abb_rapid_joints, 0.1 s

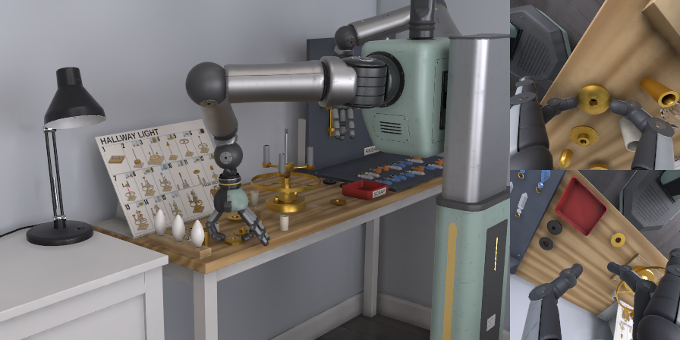R joints 130 46 -131 116 -70 20 20, 482 -275 214, 0 -1 -100, -68 73 -1, 37, tips 0 -28 145, 23 103 129, 0 27 146, -23 102 129. L joints 95 54 -123 113 -62 -6 0, 430 289 7, -4 -2 -100, 83 56 -4, 42, tips 0 29 129, 23 -91 139, 0 -31 131, -23 -88 140. Torso joints 695. Base. Camera -854 1641 630, 65 -73 -23, -75 -66 0
T_ROB_R: MoveAbsJ [130.5,45.9,-130.8,115.6,-69.9,19.8,20.3], vmax, fine, tool0;
T_ROB_R: g_MoveTo 37.0;
T_ROB_R: Set_thumb [0.0,-28.1,145.2];
T_ROB_R: Set_index [23.0,102.6,129.0];
T_ROB_R: Set_middle [0.0,26.6,146.3];
T_ROB_R: Set_ring [-23.0,102.2,129.0];
T_ROB_L: MoveAbsJ [94.9,53.8,-122.8,113.1,-62.1,-5.9,0.4], vmax, fine, tool0;
T_ROB_L: g_MoveTo 42.2;
T_ROB_L: Set_thumb [0.0,29.1,129.2];
T_ROB_L: Set_index [23.0,-90.5,139.0];
T_ROB_L: Set_middle [0.0,-30.8,131.3];
T_ROB_L: Set_ring [-23.0,-88.4,139.7];
Set_torso [694.9];
Set_base [0.0,0.0,0.0];

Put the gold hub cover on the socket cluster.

T_ROB_R: MoveAbsJ [130.5,46.0,-130.8,115.7,-70.0,19.8,20.3], vmax, fine, tool0;
T_ROB_R: g_MoveTo 36.8;
T_ROB_R: Set_thumb [0.0,-28.0,145.1];
T_ROB_R: Set_index [23.0,102.4,129.4];
T_ROB_R: Set_middle [0.0,26.0,146.2];
T_ROB_R: Set_ring [-23.0,102.3,128.9];
T_ROB_L: MoveAbsJ [96.4,54.1,-122.0,114.4,-63.9,-4.9,1.4], vmax, fine, tool0;
T_ROB_L: g_MoveTo 27.5;
T_ROB_L: Set_thumb [0.0,22.6,126.8];
T_ROB_L: Set_index [23.0,-88.2,140.4];
T_ROB_L: Set_middle [0.0,-18.3,126.8];
T_ROB_L: Set_ring [-23.0,-81.5,143.6];
Set_base [0.0,0.1,0.0];
